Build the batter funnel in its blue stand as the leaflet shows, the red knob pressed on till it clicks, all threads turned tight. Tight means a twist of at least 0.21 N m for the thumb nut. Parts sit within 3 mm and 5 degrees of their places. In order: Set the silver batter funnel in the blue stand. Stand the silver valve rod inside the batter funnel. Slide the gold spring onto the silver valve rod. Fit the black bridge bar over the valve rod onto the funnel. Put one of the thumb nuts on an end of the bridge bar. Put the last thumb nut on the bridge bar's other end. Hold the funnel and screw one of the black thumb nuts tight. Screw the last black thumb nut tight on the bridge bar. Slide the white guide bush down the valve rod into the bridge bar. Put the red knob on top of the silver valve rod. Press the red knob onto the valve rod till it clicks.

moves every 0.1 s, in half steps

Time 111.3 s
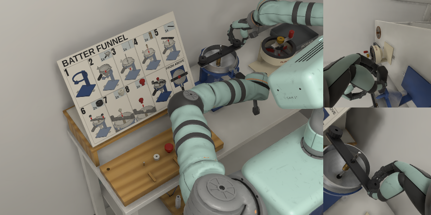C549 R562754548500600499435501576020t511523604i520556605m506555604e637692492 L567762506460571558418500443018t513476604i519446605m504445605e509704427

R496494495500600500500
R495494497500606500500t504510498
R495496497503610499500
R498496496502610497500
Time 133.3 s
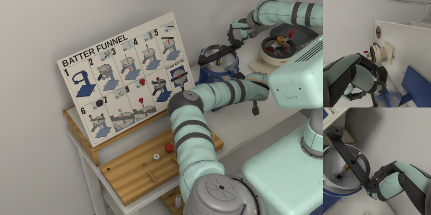C549 R562754548500600499436501577021t511523604i520555605m505556605e637693492 L567762506460571558418500443018t511476604i517446605m502445605e510704426

R498496496500604500500
R498496496500608500500t504511497
R498496496503610499500
R498496496501610498500
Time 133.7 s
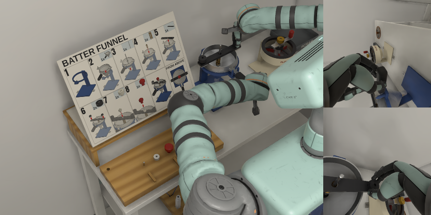C549 R562754549499600499513501599020t512523604i520556606m505556605e627691494 L567762506460571558418500443018t511476604i517446605m502445605e510704427

R498496496501610498500
R498496496499610497500t502508498i499495498m500494498e390500498
R499496495499608497500t500503500i500498500m500498500
R499496495501592498500t499500500i500501500m500501500
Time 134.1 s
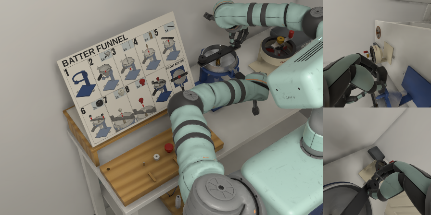C549 R562754549499600500581501559022t512522604i521556606m506557606e605691494 L567762506460571558418500443018t511476604i517446605m502445605e510704427

R499494495501516498500t500499500i500501500m500502500
R499494495501436498500t500498500i500502500m500502500
R501496494500400500500t500497500i500502500m500502500
R500494496500390500500t500497500i500503500m500503500
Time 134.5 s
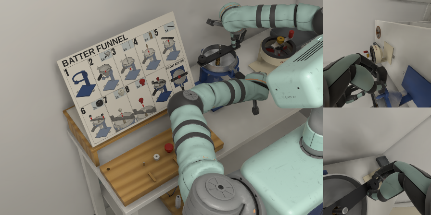C549 R561754549499600500547500589026t511520604i521559606m506559606e613691495 L567762506460570559418500443018t511476604i517446605m502445605e510704427

R499494497500390500500
R498496496500390500500e587502490
R499496497500392500500t501499500
R499496497500392500500
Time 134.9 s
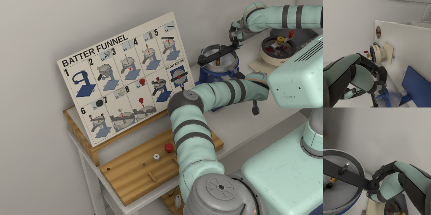C549 R561754548501600499465501594030t512518604i521561606m506561606e632691493 L567762506460571559418500443018t511476604i517446605m502445605e510704426

R500496496499396502500
R501494498499400502500
R499494502501398503500e495548501
R499496502499394502500t500501500i499496499m500497499
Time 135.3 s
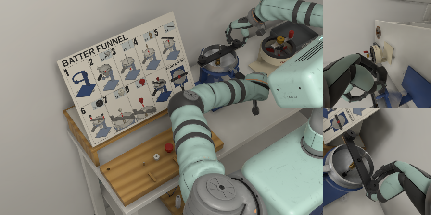C549 R562754549501600500409501541030t512518604i521561606m505561606e637697492 L567762506460571558418500443018t511476604i517446605m502445605e510704426

R501498498499392502500t500504500i499493499m500494499
R498496496501396503500i499494500
R497498494502464501500t500504500i500498500m500495500
R499496495501552498500t501500500m500501500
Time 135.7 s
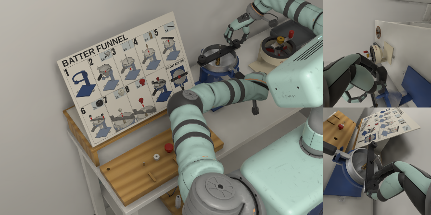C549 R561754549501600500400501500023t512520604i520556605m506556605e626704493 L567762506460571558418500443018t511476604i517446605m502445605e510704427

R503494495501598498500t501505499i500499499m500499499
R504496493502606501500t502510498i499496499m500496498
R500496493502602501500t501511497i499495498m500494498
R494496494500598500500t502510498i499495499
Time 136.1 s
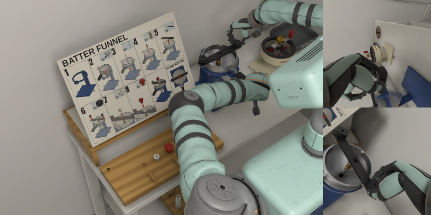C549 R562754548501600499429501570021t512523604i520556605m506556605e638696492 L567762506460570559418500443018t511476604i517446605m502445605e510704426

R493496496502600501500t502510498i499493499m499494499
R496496495502606501500m499494498
R498494496502610501500t503510498e440490511
R498496496501610498500
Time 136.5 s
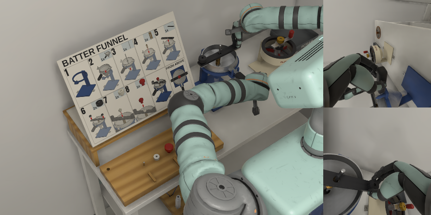C549 R562754549499600499502501600020t512523604i520556605m505556605e630692494 L567762506460571558418500443018t511476604i517446605m502445605e510704426

R498496496501610498500t501505499i500497499m500497499
R498496496501610498500t499500500i500501500m500500501
R499494495501558498500t500499500m500501500
R499494495501470498500t500499500i500502500m500502500
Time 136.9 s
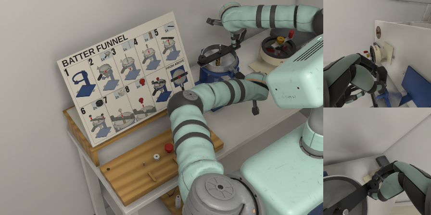C549 R561754549499600500553501585023t511522604i520557606m505558605e614692495 L567762506460571559418500443018t511476604i517446605m502445605e510704427

R500496496501412498500t501498500i500502500m500502500e573498499
R503496495501394498500t500497500i500503500m500503500
R500496496500390500500m500503500
R498494496500390500500
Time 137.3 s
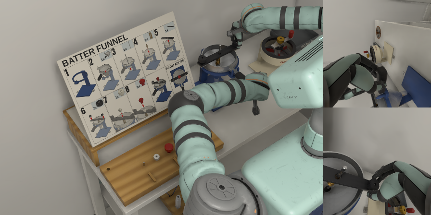C549 R561754548500600499475501597029t511519604i520560606m505560605e631692493 L567762506460570559418500443018t511476604i517446605m502445605e510704426

R499496497500392500500t501499500i500501500
R499496497500396500500t501499500
R500494500502400501500
R500494500499396502500t501499500e483554502
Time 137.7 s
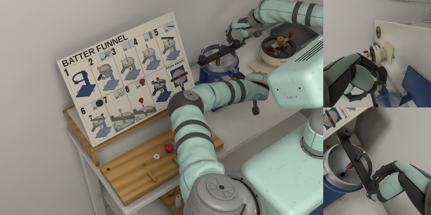C549 R562754549502600500414501551030t512518604i520561606m505561605e637696492 L567762506460571559418500443018t511476604i517446605m502445605e510704426

R499496497499392502500t501504500i500494500m501496500
R499498497501390503500m501495500
R498496496501422503500i500494499
R497496494500502500500t500504500i500499499m500495500
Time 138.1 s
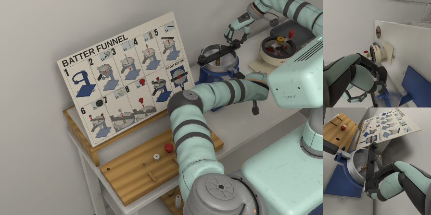C549 R561754549500600500400500491023t513520604i520556605m506557605e625705493 L567762506460571558418500443018t511476604i517446605m502445605e510704427

R499494495501570498500t500503499i500497499m500499499
R501494494502592501500t501508498i499495499m499498499
R501494494502596501500t502511497i499493499m499495498
R499496495500596500500e518448497
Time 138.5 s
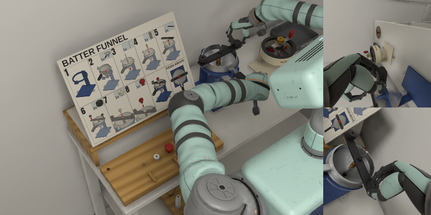C549 R562754549501600500418501557021t512522604i520554605m505556605e637699492 L567762506460570559418500443018t511476604i517446605m502445605e510704427

R496496495499594502500t502511498i499493499m500494498
R496496495499594502500
R498496496500596500500
R498494496501598498500i499494498
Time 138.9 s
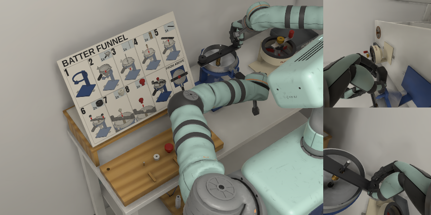C549 R561754549500600499476501597020t511523604i520554606m505556605e634693493 L567762506460571558418500443018t511476604i517446605m502445605e510704426

R499496495501598498500
R499496495501596498500
R499496495501596498500t502506499i499496499m500496499
R499496495498596499500t501501500i500499500m500499500
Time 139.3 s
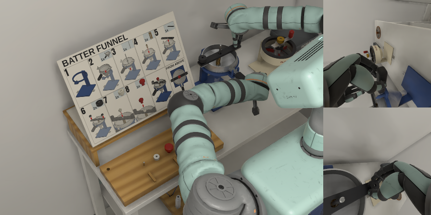C549 R561754549499600500547500588020t510523604i520554605m506557605e619693495 L567762506460571558418500443018t511476604i517446605m502445605e510704426

R499494495498566499500t501499500i500501500m500501500
R500496493499492497500t501498500i500502500
R501496494499430497500t501497500i500503500m500500499e560496500
R504496493500408500500t500497500i500503500m500500499
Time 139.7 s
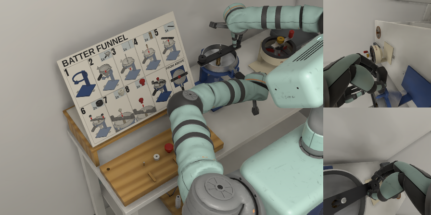C549 R561754549500600500533500594025t511520604i521557606m506560605e618693495 L567762506460571559418500443018t511476604i517446605m502445605e510704427

R501496494500404500500t500496500i500504500m500503499
R500496496500402500500
R499496497500402500500i499503500m500501500
R499496497500404500500t501499500
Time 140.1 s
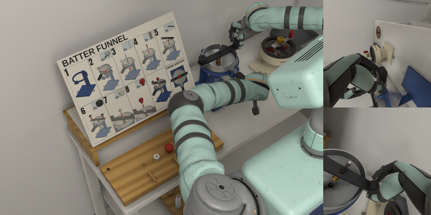C549 R561754548500600500461500592031t511517604i520561606m506562605e634694493 L567762506460571559418500443018t511476604i517446605m502445605e510704426

R499496497500404500500t501500500
R501496498500404500500
R502496501500404500500t501500500
R500496500499404502500
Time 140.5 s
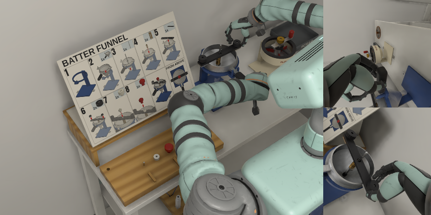C549 R562754549501600500409501542031t512517604i520561606m506561605e637698492 L567762506460571559418500443018t511476604i517446605m502445605e510704426

R499496497501404503500t501504500i500494499m500496500
R498496496501404503500t500505500
R497496494502418501500i500494500m500495500
R498496492502456501500t500499500i500496500m500495500
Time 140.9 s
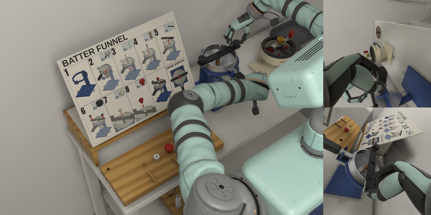C549 R561754549499600500402499480024t513520605i520556605m506557605e623705494 L567762506460571558418500443018t511476604i517446605m502445605e510704426

Rt500501500i500501500m499500500
Rt500507498i500499499m500499499
Rt501513498i499497499m500498499
Rt501513497i499495499m500496498
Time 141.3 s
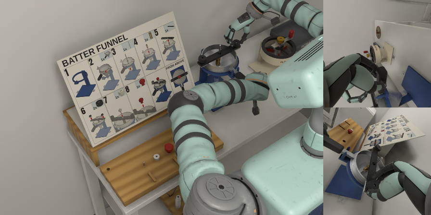C549 R562754549499600500402499479022t513522604i520556605m505557605e621705494 L567762506460570558418500443018t511476604i517446605m502445605e510704426

Rm500495498
R498496496501514498500t502517494i499491497m499491496
R498496496500534500500t502519494i499490497
R500494496500544500500t502520493i499489497m500490497e546488497
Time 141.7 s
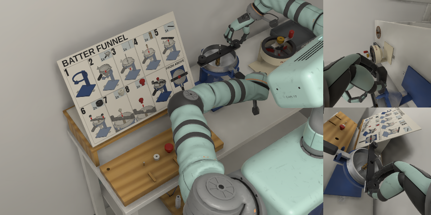C549 R561754549500600500400500495020t511523604i520555605m505556604e625705493 L567762506460571558418500443018t511476604i517446605m502445605e510704427

R500494496500544500500
R500494496500544500500t505520493m500491497
R498494496500546500500t507520494i498491497
R498494496500546500500
